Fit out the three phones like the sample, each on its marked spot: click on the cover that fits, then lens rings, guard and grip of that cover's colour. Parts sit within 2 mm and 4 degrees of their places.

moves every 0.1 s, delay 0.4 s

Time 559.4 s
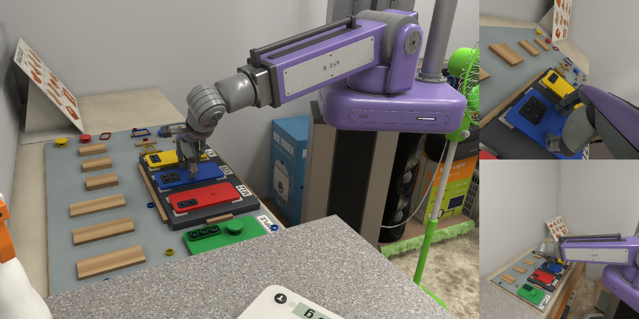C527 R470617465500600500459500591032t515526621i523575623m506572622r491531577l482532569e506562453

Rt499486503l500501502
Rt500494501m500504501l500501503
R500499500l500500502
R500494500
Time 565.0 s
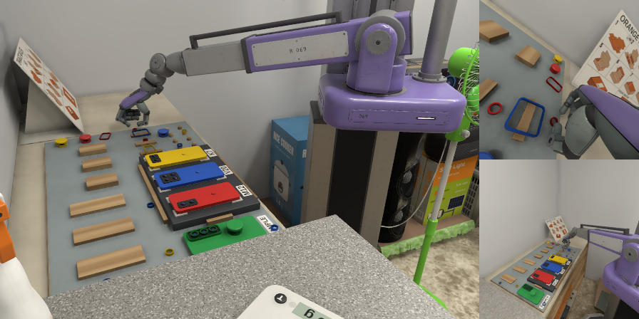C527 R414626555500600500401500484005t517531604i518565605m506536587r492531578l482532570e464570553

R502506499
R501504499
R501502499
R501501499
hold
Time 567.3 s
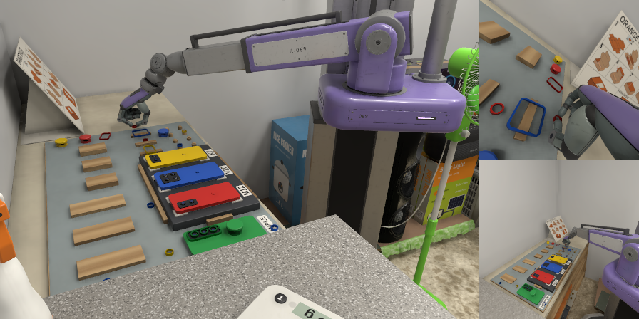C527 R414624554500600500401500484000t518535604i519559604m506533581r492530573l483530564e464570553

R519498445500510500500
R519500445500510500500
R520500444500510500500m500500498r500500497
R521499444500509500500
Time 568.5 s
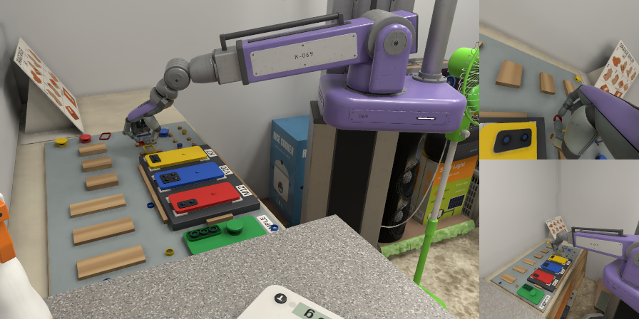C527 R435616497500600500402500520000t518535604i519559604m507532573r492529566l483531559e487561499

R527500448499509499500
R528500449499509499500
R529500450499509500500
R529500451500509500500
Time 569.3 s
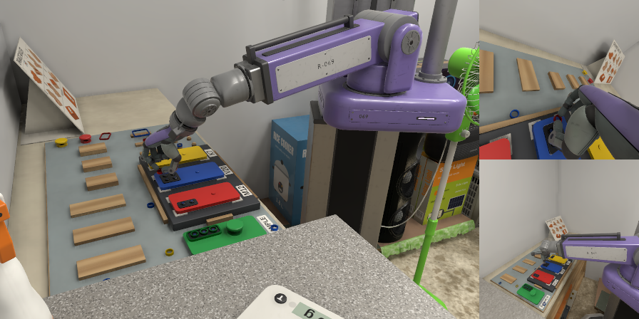C527 R456616456499600500410499544000t518535604i519559604m507532573r492529566l483531559e504561460

R519503469500506499500
R510508483
R503509495499501499500
hold
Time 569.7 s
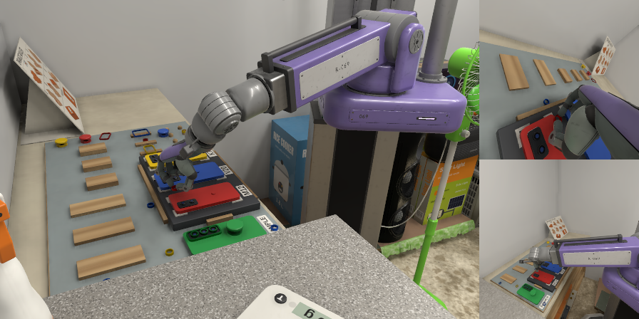C527 R467616437499600501416499555000t518535604i519559604m507532573r492529566l483531559e512561441

R500501500
hold
hold
hold
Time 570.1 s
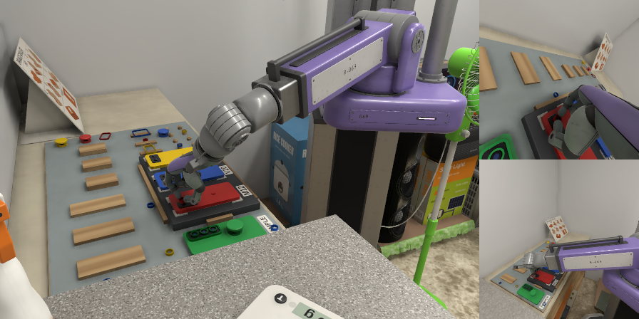C527 R471618430499600501419499558000t518535604i519559604m507532573r492529566l483531559e515563433

hold
R500499501
R499500502
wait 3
R501501500
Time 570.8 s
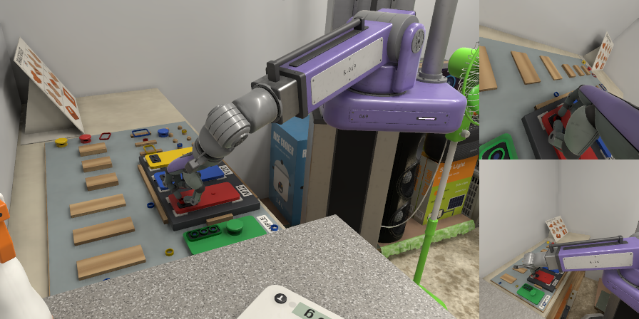C527 R471618430500600500419500558000t518535604i519559604m507532573r492529566l483531559e515563433

R501503499
R501503499
R500503500
hold
hold
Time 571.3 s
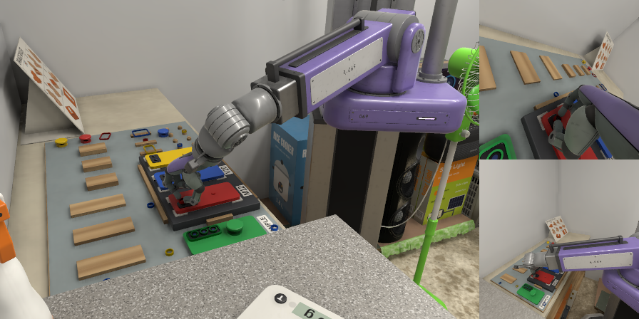C527 R471619431500600500419500558000t518535604i519559604m507532573r492529566l483531559e514563434

hold
R500503500t499505497i501493496m500500499r500501498l501500500
R500504500m500500498r500500497
R501505500m500500498l501500499
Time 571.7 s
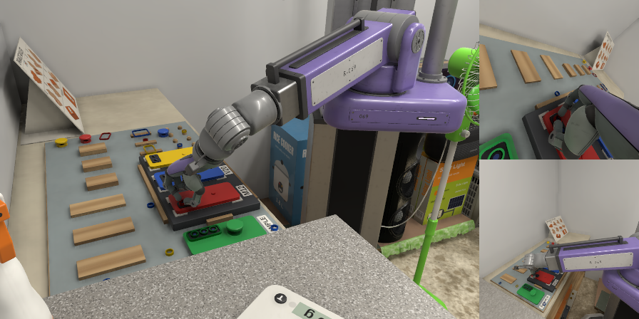C527 R471620430500600500419500558000t518535604i519559604m507532573r492529566l483531559e515564433

R500505501t500505497m500500498
R500505501
hold
R500501500
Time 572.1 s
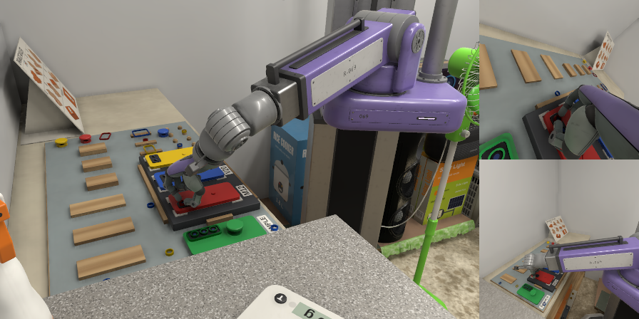C527 R471620430499600500419499558000t517535604i519559604m507532572r492529565l483531558e515565433

R500498500
R500498500
R500498501
Rt499503497i501494497
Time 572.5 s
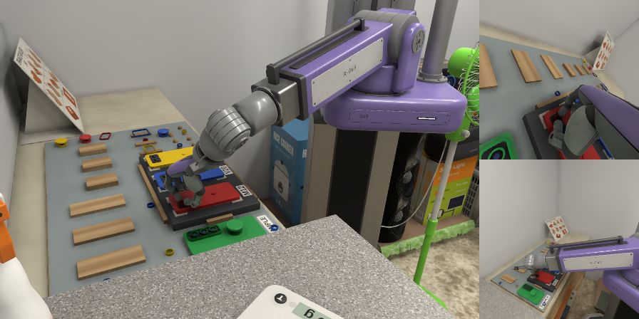C527 R471620430499600500419499558000t518535604i519560603m507532570r493529564l483531557e515565433

Rt499502498i501496498m500500501r499501499l500500502
Rm500501503r499501501l500500503
Rt500501499i501498499m500500502l500500501
R500500500t500500499i499500500m500500499r500499499l501500499
Rt500499500i500501500
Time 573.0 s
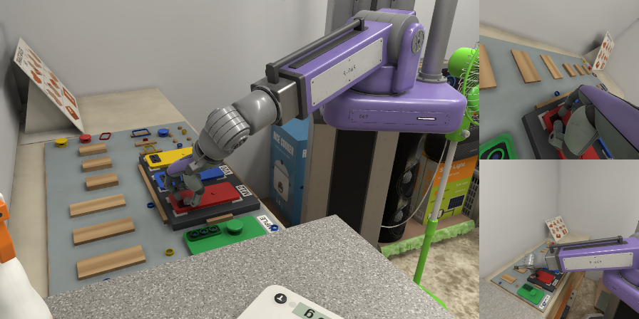C527 R471620431500600500419500558000t518535604i519559604m507532570r493529564l483531557e515564433

R501501500i500501500
R500496501t500498500i500502500m500500501r501500500l500500501
R499487502t500496500i499504501m500501506r500500503l500500502
R493484511500497500500i499505501m500501508r499501506l500499505
R483489525500493500500m499502509r499501506l500501506
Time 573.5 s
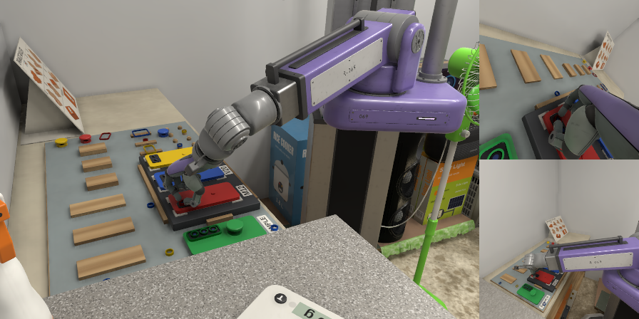C527 R471620430500600500419500558000t518535604i519560604m507533571r492529565l483531557e514564433

R473495539500490500500i500501500m499503505r500500505l500500507
R469498547500489500500m499503505r500500505l500502508
R468500550500489500500m500501503r500501503
R469501551500489501500m500501503r499501502l500501505
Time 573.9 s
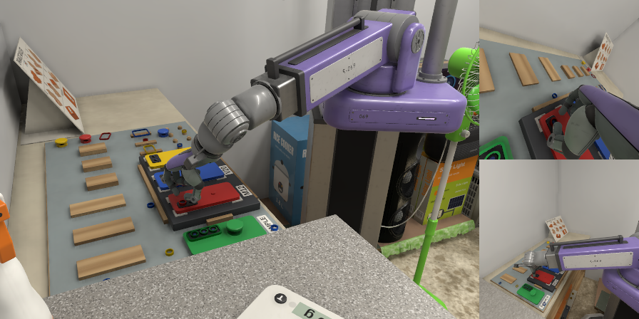C527 R470616432500600500418500557002t518531604i518564605m507533576r492529568l483530559e514561435

R469501552500489501500r499501502
R471500554500489501500m500501502r500501502
R472500554501489501500m500500502r500501501
R475500554501489501500l500501501
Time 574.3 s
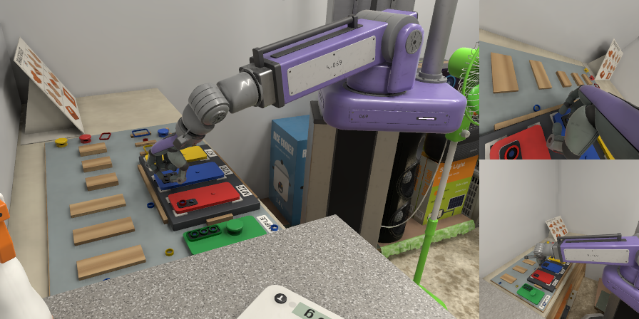C527 R459615449501600500411501545005t518531604i518565605m506536583r492529575l482532568e506560452

R476501555501489501500m500500501
R478501556500488501500m500500501
R480501556500488501500
R482500557500489501500
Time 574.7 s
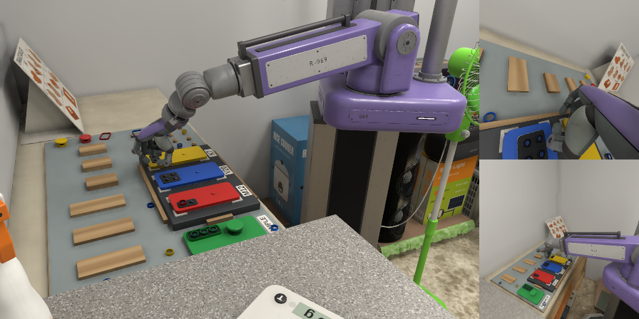C527 R447616470501600500405501531005t518530604i518565605m506536585r492531578l482532570e498560472

R483500558501489501500
R485500558501488500500
R486500557501487500500
R487500557501487500500
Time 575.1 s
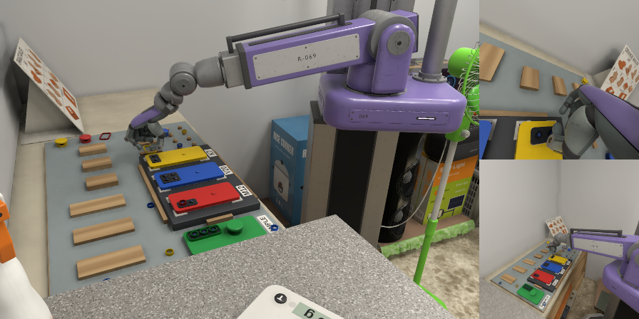C527 R438616492500600499401500515005t518530604i518565605m506536586r491531579l482532570e491561494

R488506552501488501500
R491516543501491501500
R494522527501494500500
R498521512
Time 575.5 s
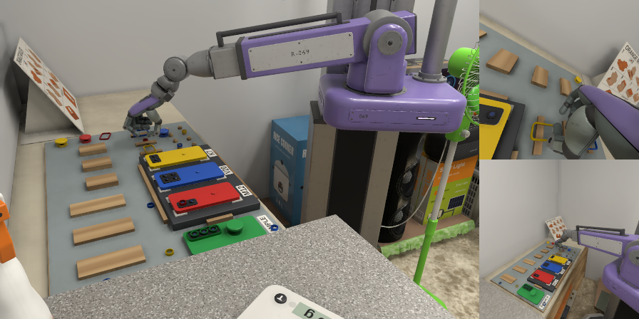C527 R432617515500600499400500498005t518530604i518565605m506536587r491531579l482532570e484562516

R500514502500499500500
R501506499
hold
hold
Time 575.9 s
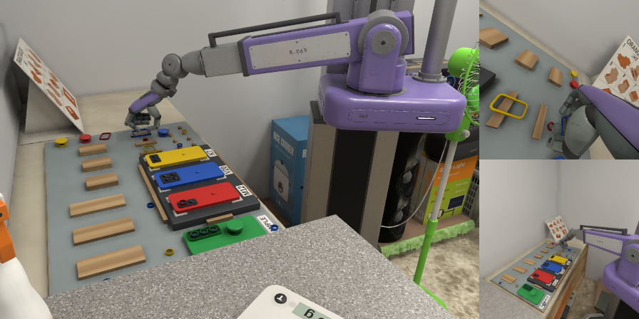C527 R427622533500600500401500485005t518530604i518565605m506536587r491531579l482532570e478566534

hold
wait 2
R501499498
hold
hold
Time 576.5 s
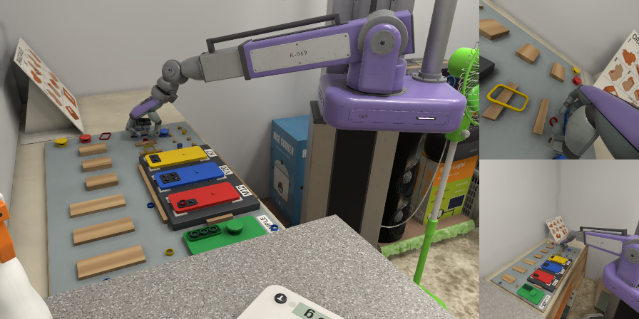C527 R427626534500600500401500484005t518530604i518565605m506536587r491531579l482532570e478570535

hold
R501503499
R502506499
R502507499
R501505499
hold
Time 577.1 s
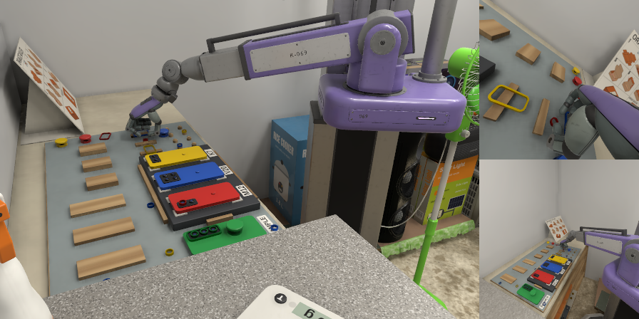C527 R427626534500600500401500484005t518530604i518565605m506536587r491531579l482532570e478570535

hold
hold
Rt500504500i500497500
Rt500505500i500495499
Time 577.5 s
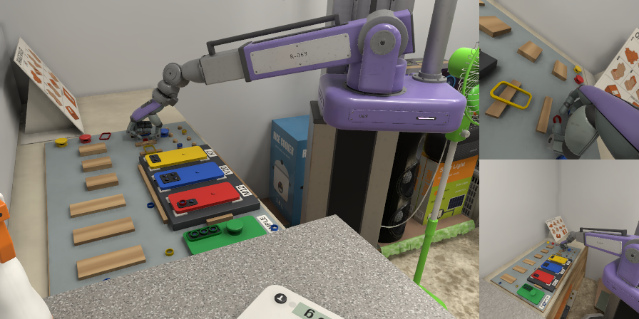C527 R428628533500600500401500484005t518530604i518565605m506536587r491531579l482532570e478572534

hold
Ri501495499
Rt500502500i500499500
Rt500499499i500498499r500500499l501500500
Rt500501498i500497498m500498496r500499496l501499497
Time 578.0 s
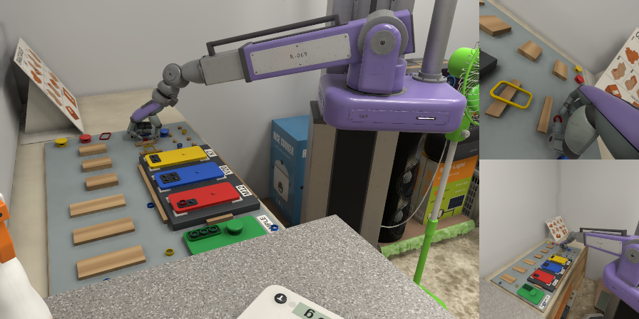C527 R428629533500600500401500484001t518533604i518562605m506536587r491531579l482532570e478572534

Ri501497498l502499496
R501496500t501504498i501496498m500498496r500499496
R501490499t500504498m500498496r500499496l501499496
R502481496501499500500m500498496r500499496l501499496
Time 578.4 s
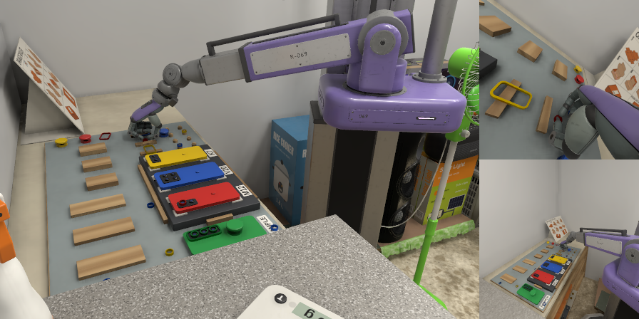C527 R428628533500600500401500484000t517535604i519560604m506536587r491531578l482532570e478572534

R504470491501497500500i501495498m500499496r500499496l501499496
R510469478500492500500m500499496r500499496l501500497
R518478462500486500500m500499496r500499496
R524489449500481500500m500500496r500499496l500501498
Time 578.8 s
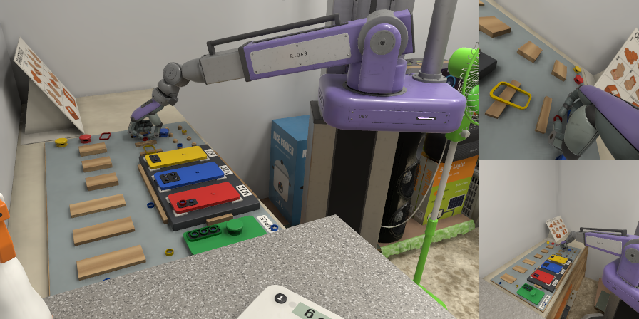C527 R428627534500600500401500484000t518535604i519559604m506534582r492530574l483531566e478571534

R526495444500479500500
R527498443499479500500
R526500444499479500500m500500498r500500498
R526500444499479500500
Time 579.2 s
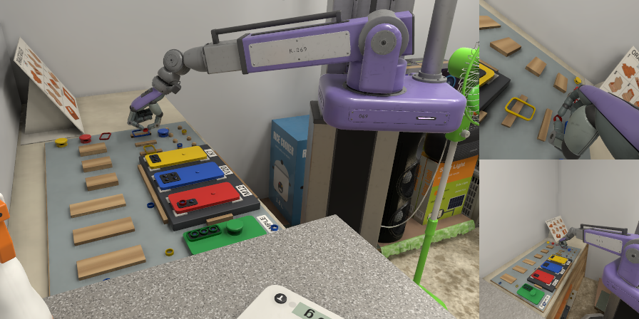C527 R431617526500600501403500474000t518535604i519559604m507532576r492529570l483530561e481562530

R526500443499479500500
R527500444499479499500
R527500444500479499500
R526500444500479500500
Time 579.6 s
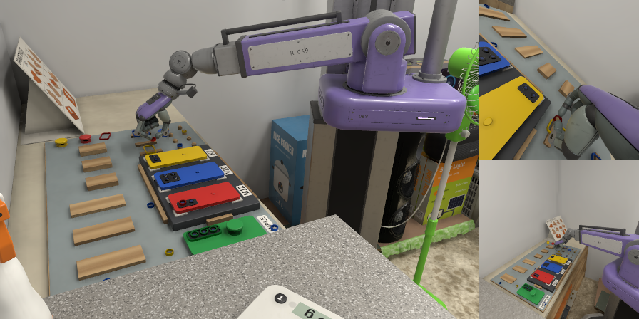C527 R442616504499600501415500448000t518535604i519559605m507533573r492528568l483531559e488561517

R526500443499479500500
R527500443499479499500
R527500444499479499500
R526500444499479500500
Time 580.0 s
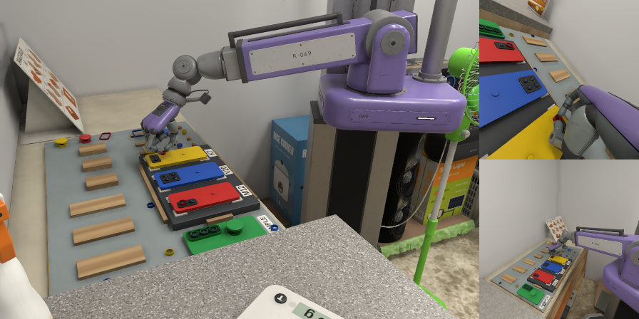C527 R452616482500600501433500426000t518535604i519559605m507532572r492528567l483531559e493560503

R526500443499479500500
R525501445499480499500
R523500450499482499500
R518503463499486499500
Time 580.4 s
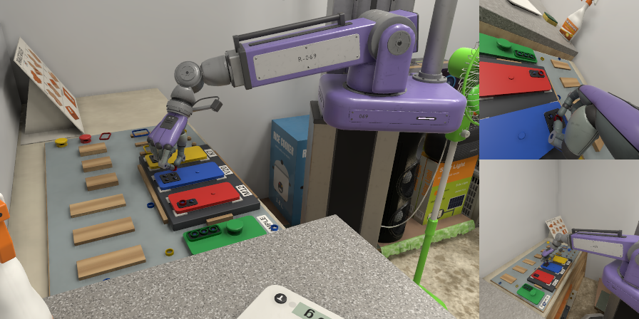C527 R462616459500600501457501410000t518535604i519559605m507532572r492528567l483531559e496560488

R511508478499492500500
R504510491499497500500
hold
R500501500
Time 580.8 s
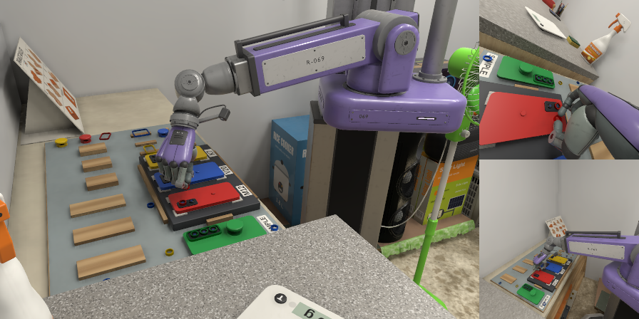C527 R472616438499600501483501402000t518535604i519559605m507532572r492528567l483531559e497560473

hold
hold
hold
hold
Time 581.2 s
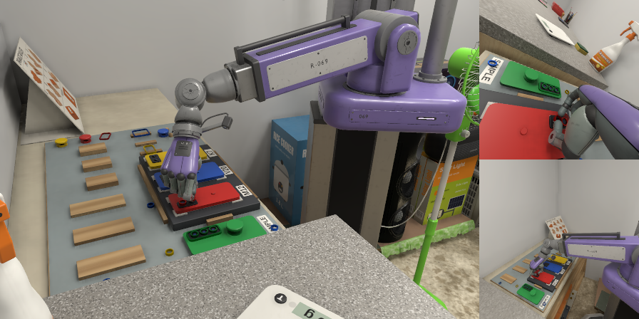C527 R475619432499600500490500401000t518535604i519559605m507532572r492528567l483531559e497563468

hold
R500500501
hold
R500500500
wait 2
R500501500
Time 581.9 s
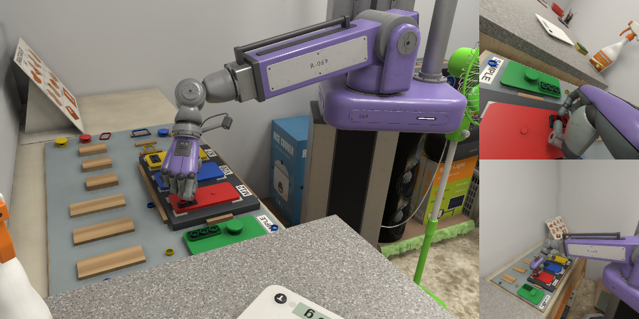C527 R475619433499600500490500401000t518535604i519559605m507532572r492528567l483531559e497563468

R500503500
R500504499
R501503499
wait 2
R500501500
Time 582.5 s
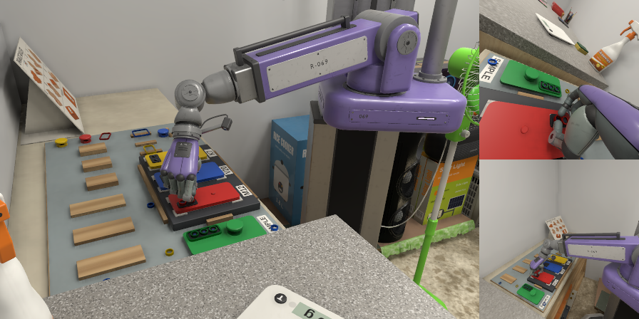C527 R475620432499600500490500401000t518535604i519559604m507532572r492528567l483531559e497564468

hold
hold
R501503500t501505497i501493495r500501498l501500500
R500505500i501492495m500500499r500500497l501500499
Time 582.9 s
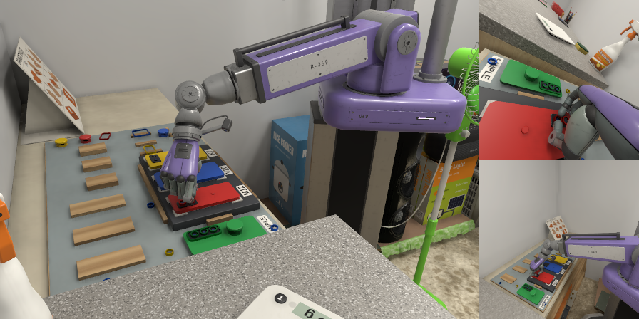C527 R475620432499600500490500401000t518535604i519559604m507532572r492528567l483531559e497564468

R500506500m500500498
Rr500500497l500500499
R500505500
hold
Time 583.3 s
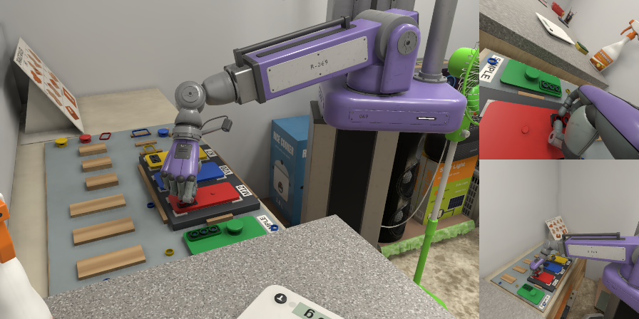C527 R475620432499600500490500401000t518535604i519559604m507532572r492529567l483531559e497564468

R500501500i501492497r499500498
R501498500
hold
hold
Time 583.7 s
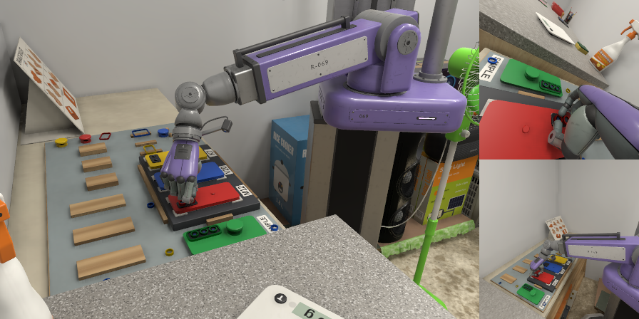C527 R475620432499600500490499401000t519535604i519560603m507532571r492529565l483531557e497565468

R500499500t499504498i501495497
Rt499502498i501496497m500500501r500501499l501500502
Rm500500503r500501501l501500503
Rt500501499i501498499m500500502l500500502
Rt500500501i500500501m500500499r500499499l500500499
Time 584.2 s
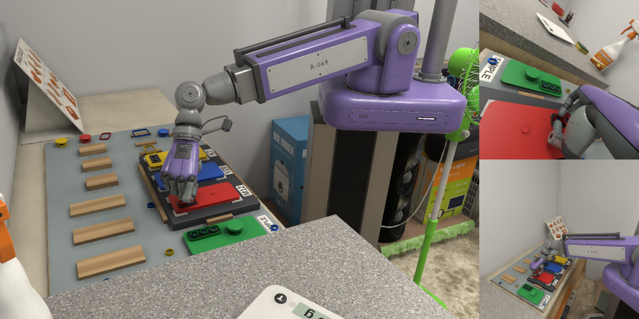C527 R475620432500600500490500401000t519535605i519559604m507532570r492528564l483531557e497564468

R500500500t500499500
R501501500i499501500
R501497500t500498500i499502500
R500489500t500498500
R498485491t500495500i499506501m500500503r500500503l500500502
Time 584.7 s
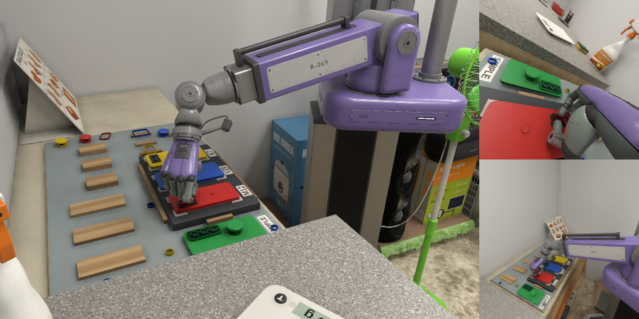C527 R475620432499600500490500401000t519535605i519559605m507532571r492529565l482531557e497564468

R495489476t499497499i499504500r499501506l500500505
R492495461m500502510l500501510
R490500452m500502507r499502509l500500505
R489502448r500502506l501500506
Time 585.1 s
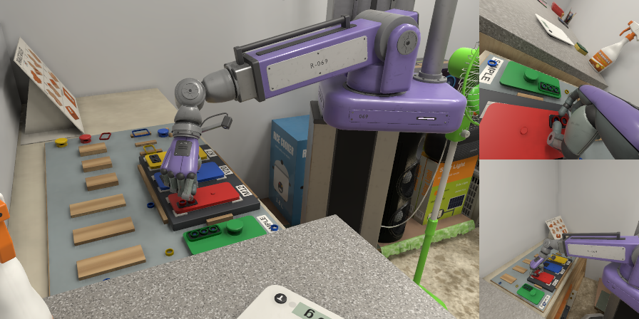C527 R475618432500600500490500401000t519533605i518561605m507532571r492528564l482531557e497563468

R489504447m500501503r500502504l500500505
R490510454m500501503r500501503l500501502
R493518466m500501503l500501502
R496522480499500500500m500501503l500501502
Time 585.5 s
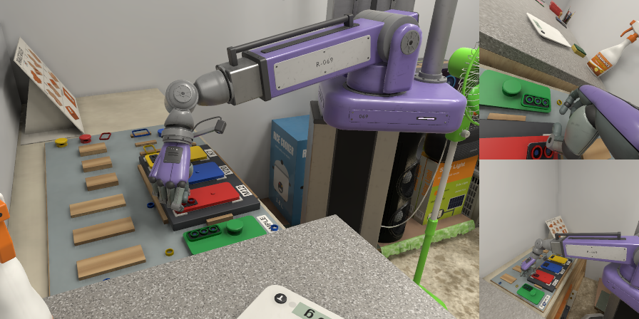C527 R471616417500600500490500401004t518530604i518565605m507534579r491530574l482531564e494561457

R499520492m499501503l500501503
R500513498m499501503
Rm500501503
Rm500501502
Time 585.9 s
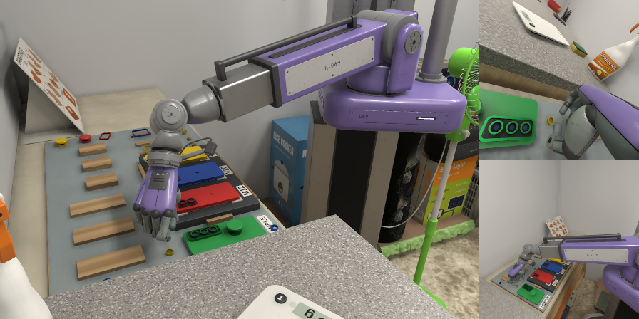C527 R467621400500600501490501401005t518530604i518565605m507535582r491531578l482532568e488565441

hold
hold
R500503500
R499506500
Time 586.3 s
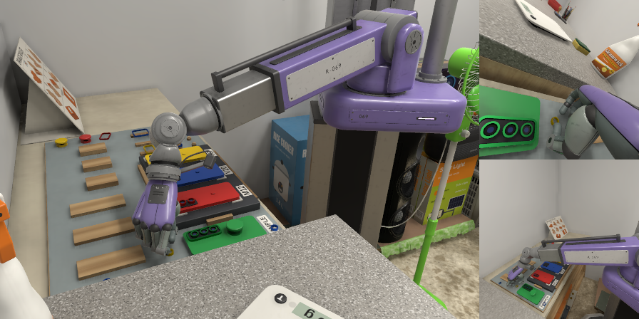C527 R467626399500600500490500400005t518530604i518565605m506536586r491531578l482532570e487570439

R500507500
R500505500
hold
hold
hold
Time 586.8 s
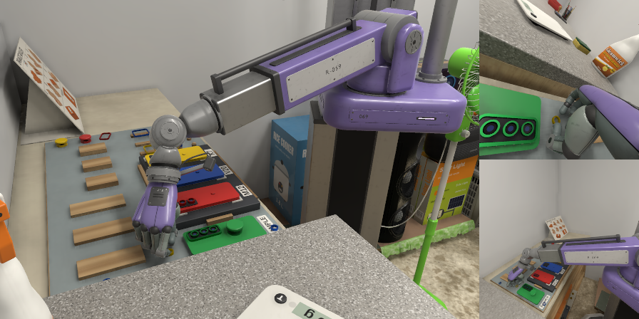C527 R467628399500600500490500401005t518530604i518565605m506536587r491531578l482532570e487571439

Rt500503500i501497499
Rt500505500i501495499
hold
Ri500496499
Rt500502500i500496499
Rt500498500i500499500
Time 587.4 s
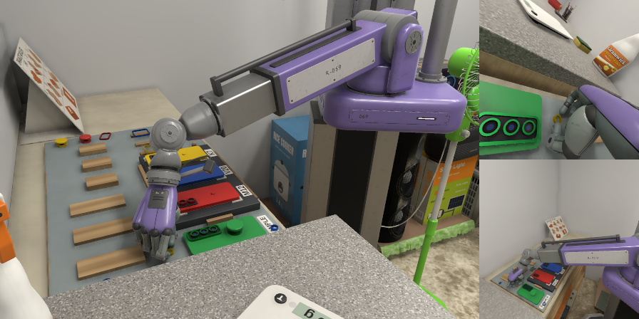C527 R467629399500600500490500400004t518531604i518564605m506536587r491531578l482532570e487572439

Rt500501498i500497499m500499497r500499496l501500498
Rm500498496l501499496
R501497500t500504498i501496498m500498496r500499496
R501491500m500498496r500499496l501499496
